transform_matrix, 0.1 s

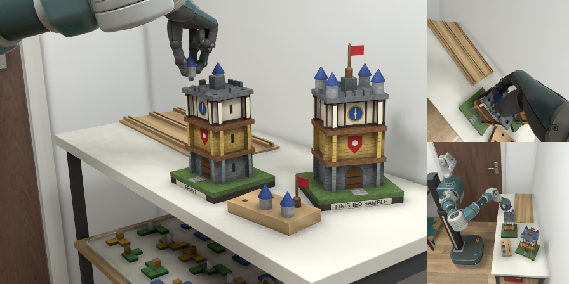R 519 -136 234, 0 0 -100, 94 33 0, 14, tips 15 31 124, 24 59 125, 6 61 125, -10 42 56, -22 42 51. Base. Camera -111 -1160 438, 53 80 -28, 83 -56 -4
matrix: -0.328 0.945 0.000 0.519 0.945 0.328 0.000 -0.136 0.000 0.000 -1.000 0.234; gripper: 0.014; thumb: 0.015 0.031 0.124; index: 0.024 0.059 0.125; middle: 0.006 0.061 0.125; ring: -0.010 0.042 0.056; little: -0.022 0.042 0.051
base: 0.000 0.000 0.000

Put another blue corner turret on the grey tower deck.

matrix: -0.328 0.945 0.004 0.520 0.945 0.328 0.003 -0.136 0.001 0.005 -1.000 0.233; gripper: 0.000; thumb: 0.014 0.041 0.121; index: 0.023 0.054 0.123; middle: 0.006 0.055 0.123; ring: -0.011 0.043 0.056; little: -0.021 0.041 0.052
